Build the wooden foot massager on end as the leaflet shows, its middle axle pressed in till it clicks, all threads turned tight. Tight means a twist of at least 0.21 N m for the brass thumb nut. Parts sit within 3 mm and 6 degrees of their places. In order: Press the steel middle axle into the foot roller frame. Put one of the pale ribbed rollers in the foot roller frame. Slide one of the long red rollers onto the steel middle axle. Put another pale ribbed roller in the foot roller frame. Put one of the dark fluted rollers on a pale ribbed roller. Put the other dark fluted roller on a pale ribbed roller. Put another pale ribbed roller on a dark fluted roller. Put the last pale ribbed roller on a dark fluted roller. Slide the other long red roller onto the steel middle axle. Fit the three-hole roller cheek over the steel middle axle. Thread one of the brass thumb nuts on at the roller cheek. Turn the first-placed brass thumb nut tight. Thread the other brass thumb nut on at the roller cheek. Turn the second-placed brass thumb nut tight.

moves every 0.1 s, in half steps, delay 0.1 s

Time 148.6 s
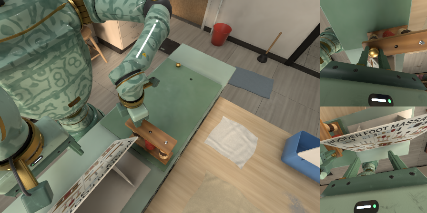C558 R450594267500600500442500418080e380545250 L484630315500600500542500409026e500572385

L500498502498610500500
L498498500498608501500
L498496500500608502500
L498496500498610500500
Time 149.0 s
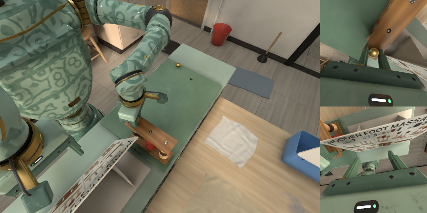C558 R450594267500600500442500418080e380545250 L484630315500600500466500406026e500580385

L498496500498610500500
L498496500498608500500
L498496500498608500500
L498498500498598500500
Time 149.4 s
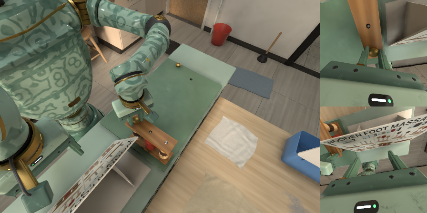C558 R450594267500600500442500418080e380545250 L484631315500600501414501450026e500588384

L500498500500582500500
L500498500500572500500
L500498500500568502500
L500498500498568500500
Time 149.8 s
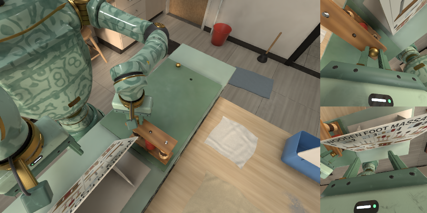C558 R450594267500600499442500418080e380545250 L484631315500600500401500514026e499594383

L500498500500568500500
L500498500500570500500
L500500500500568500500
L498500500498548500500
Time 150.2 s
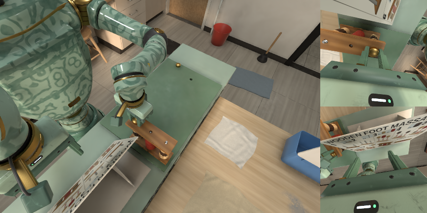C558 R450594267500600499442500418080e380545250 L484631315500600500420500559026e498598382

L500500500500522500500
L500498500
L500498500500500500500
L500498500500498500514
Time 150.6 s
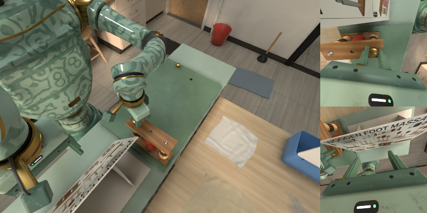C558 R450594267500600499442500418080e380545250 L484631315500600500440500580026e497600381

hold
hold
hold
hold
L498500501500468500500e501498502
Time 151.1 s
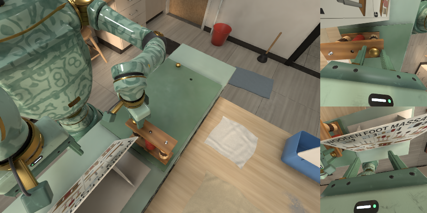C558 R450594267500600499442500418080e380545250 L484631315500600500439500579040e497600381

L498500501500424500500
L500500502500394500500
L500498500500388500500
L500498500500388502500
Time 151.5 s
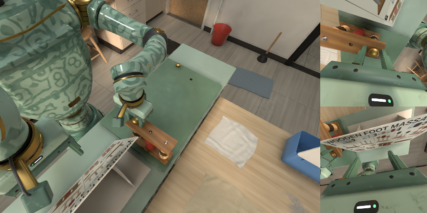C558 R450594267500600500442500418080e380545250 L484631315500600500411500545040e498596382

L500498502500386502500e507466506
L498500501500386500500
L498500501502388500500
L500498500500388500500
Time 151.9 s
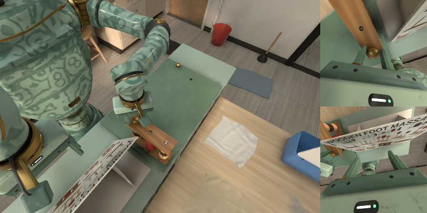C558 R450594267500600499442500418080e380546250 L484631315500600500406500465040e500589384

L500498500500388500500
L500498502500388500500
L500498502500386502500
L498498501500386500500
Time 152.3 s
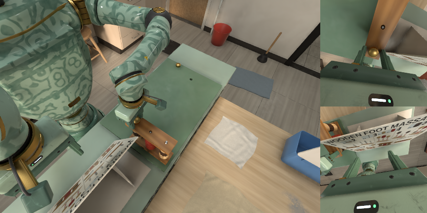C558 R450594267500600499442500418080e380546250 L484631315500600500461500408040e500580385

L498498501502388500500
L498500500502388500500
L500500500500388500500
L500498502500388500500
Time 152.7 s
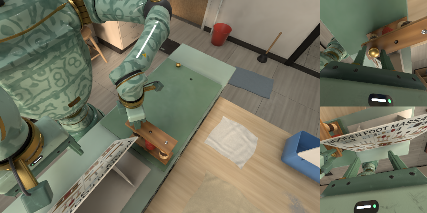C558 R450594267500600499442500418080e380545250 L484631315500600500541500409040e499571385

L500498502500386500500
L498500501500386500500
L498500500500388500500
L500498500500388500500
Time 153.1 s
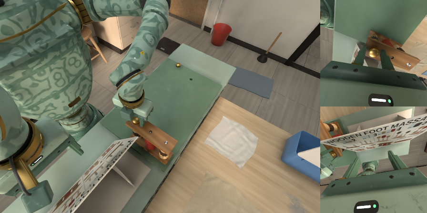C558 R450594267500600499442500418080e380545250 L484631315500600500591500458040e497563385

L500500502500388502500
L500500502500420502500
L498498501500464500500
hold
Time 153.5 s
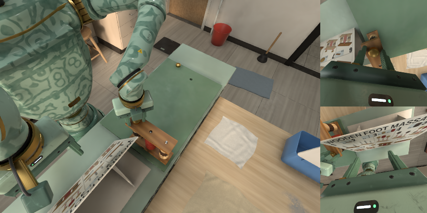C558 R450594267500600499442500418080e380545250 L484631315500600500594500535040e494556384

L500500500500500500500
L500500500500500500460
hold
hold
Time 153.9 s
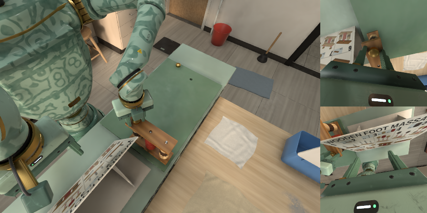C558 R450594267500600499442500418080e380546250 L484631315500600500590500543038e494556384

hold
L498500501500502500500
L498498501500524500500
L498498501500556500500
L498498501500578500500
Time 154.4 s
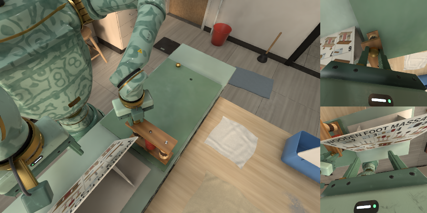C558 R450594267500600500442500418080e380545250 L484631315500600500593500537027e495556384

L498498500500584500500
L498498500500584500500
L498498500500584502500
L498498501500582502500
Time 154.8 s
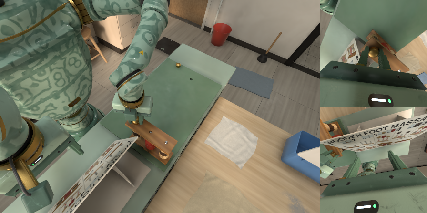C558 R450594267500600499442500418080e380545250 L484631315501600500598500481027e497563384

L498498501500582502500
L498498500500582500500
L498498500500582500500
L498498500500560502500
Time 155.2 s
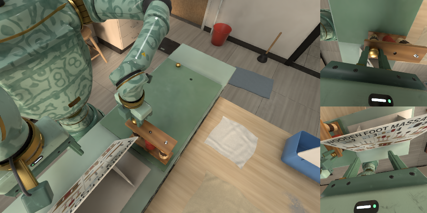C558 R450594267500600500442500418080e380545250 L484631315500600500575500434027e499569385

hold
L500498502500506500500
hold
hold
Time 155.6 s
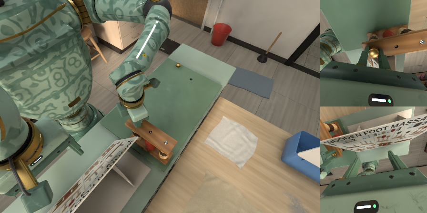C558 R450594267500600499442500418080e380545250 L484631315500600500549500413027e499572385

L500498502500520500500
L498498501500546500500
L498498500500564502500
L498498500500570502500
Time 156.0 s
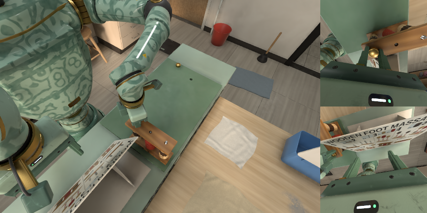C558 R450594267500600499442500418080e380545250 L484631315501600500535500406027e500574385

L498498501500570500500
L498498501498568500500
L498498501498568500500
L498498500500568500500
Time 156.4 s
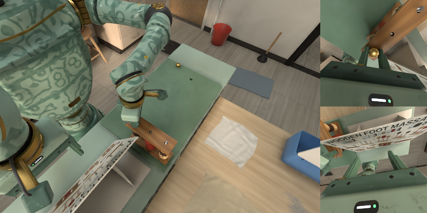C558 R450594267500600500442500418080e380545250 L484631315500600500486500401027e500579385

L498498500500550500500
hold
hold
L498498501498530500500
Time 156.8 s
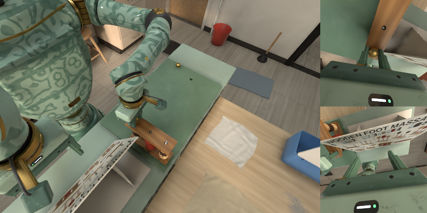C558 R450594267500600499442500418080e380545250 L484631315500600500453501412027e500582384

L498498501498560500500
L498498501500572502500
L498498501500574502500
L498498500500574500500
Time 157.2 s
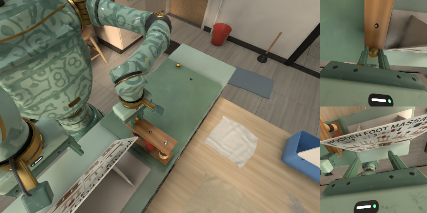C558 R450594267500600500442500418080e380546250 L484631315500600500426500432027e500585384

L498498500498574500500
L500498502498572501500
L500498502500574502500
L498498500500574500500
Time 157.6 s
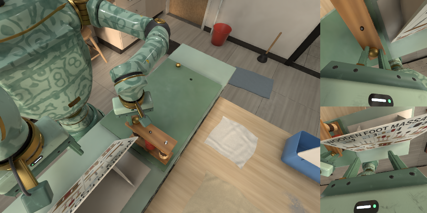C558 R450594267500600499442500418080e380545250 L484631315500600500402500479027e500590384

L498498500500574500500
L498498500498574500500
L498500500498570501500
L498500500500546502500
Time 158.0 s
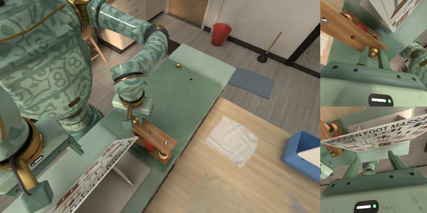C558 R450594267500600499442500418080e380545250 L484631315501600501403500525027e499595383

hold
hold
hold
L500500500500528500500
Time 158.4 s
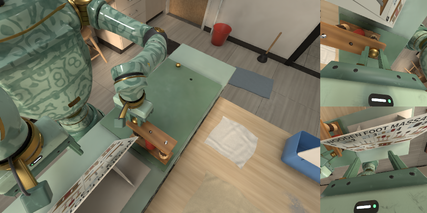C558 R450594267500600499442500418080e380545250 L484631315500600500413500549026e498597382

L500500500500556500500
L500500500498570500500
L500500500498568500500
L500500500500544500500
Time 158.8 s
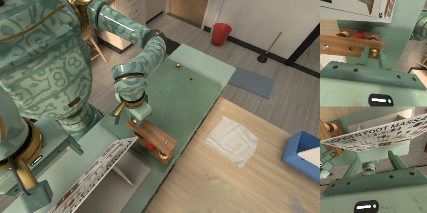C558 R450594267500600499442500418080e380546250 L484631315500600500432500573027e498600382

L498500500500518500500
hold
hold
L498500500500502500513
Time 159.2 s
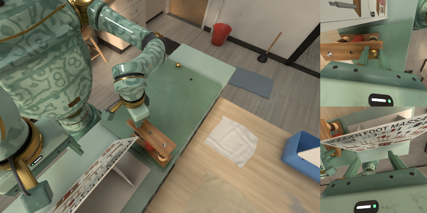C558 R450594267500600499442500418080e380546250 L484631315500600500447500585027e497601381

hold
hold
hold
L500496500
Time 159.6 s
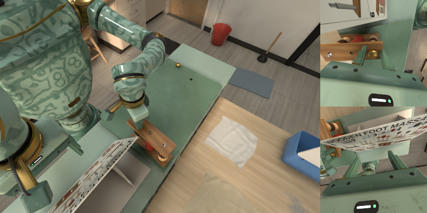C558 R450594267500600499442500418080e380546250 L484631315500600500447500585040e497601381

L500486500
L500472502
L501454504500498498500
L503444511500494500500
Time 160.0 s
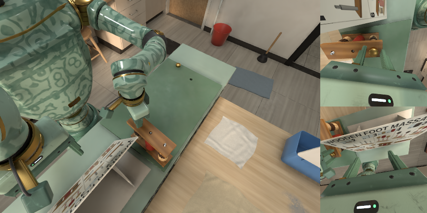C558 R450594267500600500442500418080e380546250 L484627315500600500447500585040e497599381

L511462529500480500500e516470528
L521490550500466500504
L532514573500450500500
L538524589500438500500
